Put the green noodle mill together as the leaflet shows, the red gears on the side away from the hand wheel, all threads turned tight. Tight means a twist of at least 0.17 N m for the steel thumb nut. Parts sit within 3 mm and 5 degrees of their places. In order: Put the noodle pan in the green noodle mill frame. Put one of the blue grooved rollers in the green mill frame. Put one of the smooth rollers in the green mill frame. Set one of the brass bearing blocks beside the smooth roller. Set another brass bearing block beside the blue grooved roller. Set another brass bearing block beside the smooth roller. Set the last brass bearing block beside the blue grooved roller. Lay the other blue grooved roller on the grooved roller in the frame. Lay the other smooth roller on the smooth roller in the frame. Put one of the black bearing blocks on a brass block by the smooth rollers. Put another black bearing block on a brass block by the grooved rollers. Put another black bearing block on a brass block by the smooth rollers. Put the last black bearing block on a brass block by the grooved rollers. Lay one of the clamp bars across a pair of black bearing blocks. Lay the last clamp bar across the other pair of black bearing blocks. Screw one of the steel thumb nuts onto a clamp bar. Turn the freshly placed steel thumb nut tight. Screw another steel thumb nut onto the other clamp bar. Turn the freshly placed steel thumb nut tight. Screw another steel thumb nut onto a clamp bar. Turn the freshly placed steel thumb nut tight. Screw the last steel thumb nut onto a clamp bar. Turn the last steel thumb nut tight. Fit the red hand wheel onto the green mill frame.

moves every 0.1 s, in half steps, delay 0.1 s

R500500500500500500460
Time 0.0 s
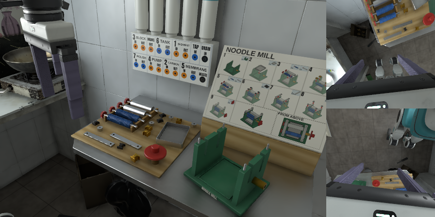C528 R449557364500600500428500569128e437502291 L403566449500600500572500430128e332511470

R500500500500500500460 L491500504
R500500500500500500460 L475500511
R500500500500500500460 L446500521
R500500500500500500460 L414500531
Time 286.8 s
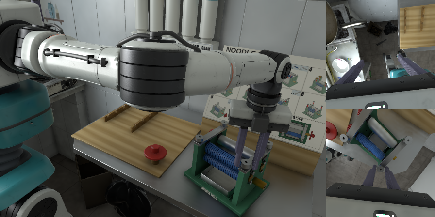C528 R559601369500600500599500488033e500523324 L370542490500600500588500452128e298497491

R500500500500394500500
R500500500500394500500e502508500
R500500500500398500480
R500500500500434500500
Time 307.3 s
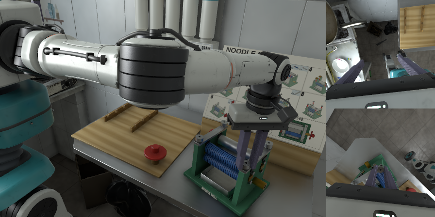C528 R559602369500600500400500494024e500522324 L370543490500600500588500452128e298498491

hold
hold
hold
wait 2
Re501484504
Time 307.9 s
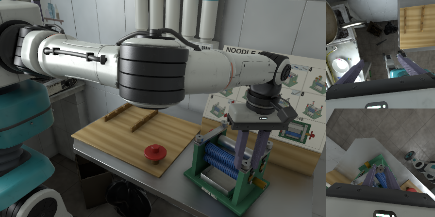C528 R559602369500600500400500495034e500522324 L370543490500600500588500452128e298498491

Re503478507
Re501476506
R500500500e502476509
Re502472511
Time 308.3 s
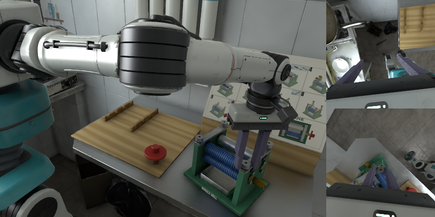C528 R559602369500600500400500495034e500518325 L370543490500600500588500452128e298497491

Re503470513
R500500500e503472513
Re503472515
Re503470517
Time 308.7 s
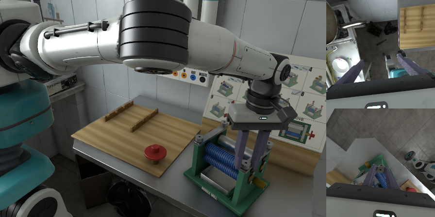C528 R559602369500600500400500495034e501510328 L370543490500600500588500452128e298497491

Re502470519
Re502468521
Re503468523
Re503468525
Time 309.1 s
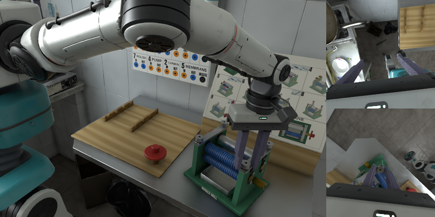C528 R559602369500600500400500495034e501503333 L370542490500600500588500452128e298497491

Re502470527
hold
hold
hold
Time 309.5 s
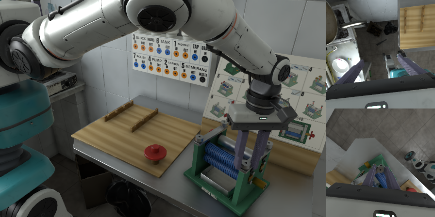C528 R559602369501600500400501495034e501499336 L370543490500600500588500452128e298498491

hold
hold
R500486500
R500468502500502500500
R498446510505504495500
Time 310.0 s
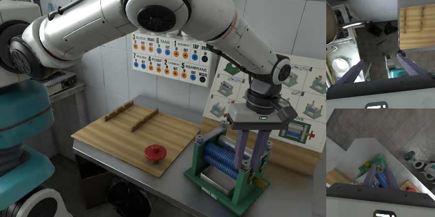C528 R559601369500600500400500495034e501499336 L370543490500600500588500452128e298498491

R494434521512508490500
R487440542523518480500
R483456560534526473504
R481472570541528472500
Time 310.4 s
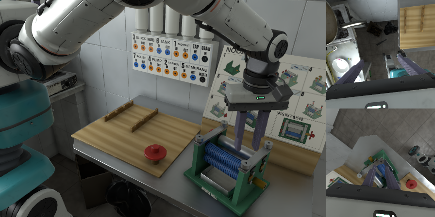C528 R557587376513598513401512506034e489487331 L370543490500600500588500452128e298498491

R483486572545528473506
R482496574547528473500
R480498575550526476500
R476502577554524479500
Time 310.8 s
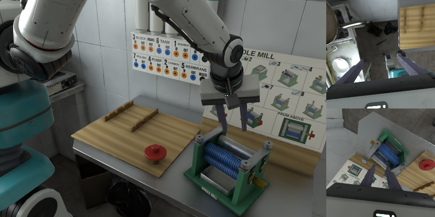C528 R554584390536586536408525531040e482481329 L370543490500600500588500452128e298498491

R475504572554522479503e527502526
R469508567556520479500
R461514559556518479500
R444524554557516481500e574620477
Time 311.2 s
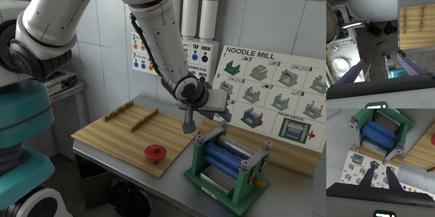C528 R546586408558555560421519558043e491488331 L370543490500600500588500452128e298497491

R425532546555512483503e581648495
R408544528546508487500e573658513
R398552507535506491500
R395560486520502494500
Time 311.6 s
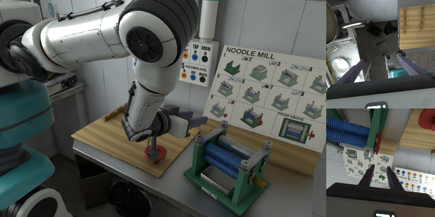C528 R530593415567527569427505569046e503513331 L370543490500600500588500452128e298498491

R396564472509500496500
R397568466
R401570467
R415564476
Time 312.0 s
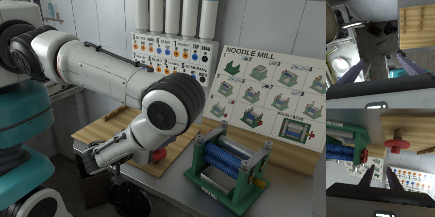C528 R507608410568518571428500569046e508543337 L370543490500600500588500452128e298498491

R435554486
R465540499
R492524511
R505512513
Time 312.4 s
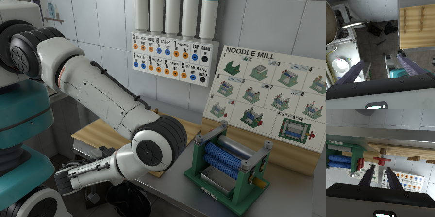C528 R492620407569517571428500570046e502563340 L370543490500600500588500452128e298498491

R508506510
R505502505
hold
hold
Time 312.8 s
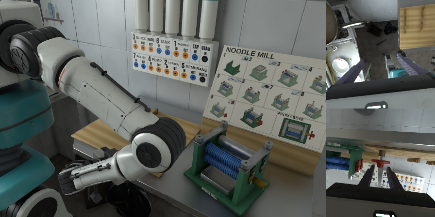C528 R493621409568518571428500569046e502563340 L370543490500600500588500452128e298498491

hold
hold
R512502511
R525506519
R530508525
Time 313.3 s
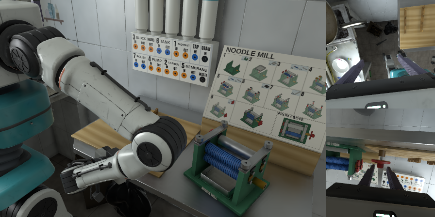C528 R495622410568517571428500570046e503563340 L370543490500600500588500452128e298498491

R527508526
R520506521
R512502513
hold
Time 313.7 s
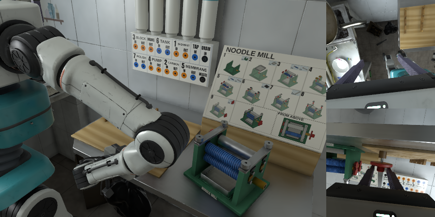C528 R500623415568518571428500569046e504562341 L370543490500600500588500452128e298498491

hold
R500500500500500500460
R500500500500502500460
R500500500500500500460
R498500500500500500500
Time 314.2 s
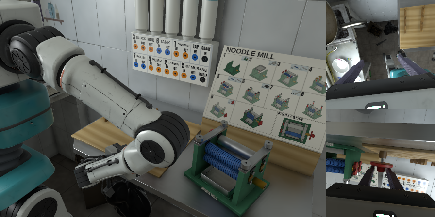C528 R501623415569518570429500570046e504562342 L370543490500600500588500452128e298498491

hold
R500500500
hold
R500500500500500500460
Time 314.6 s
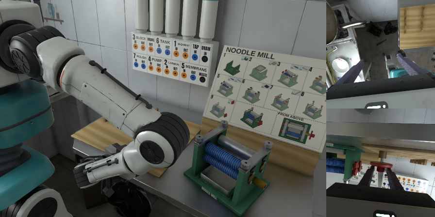C528 R500623415569518570429500570044e504562342 L370543490500600500588500452128e298498491

R500500500500500500473
hold
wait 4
R500486500
R500468500
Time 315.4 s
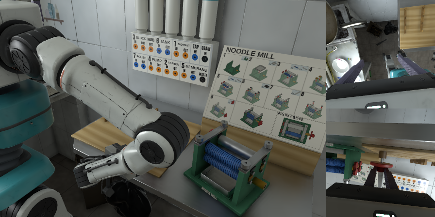C528 R500622415569518570429500570027e504561341 L370543490500600500588500452128e298498491

R500450500
R502440498498500498500
R511450488488496489500
R518464475476492479500
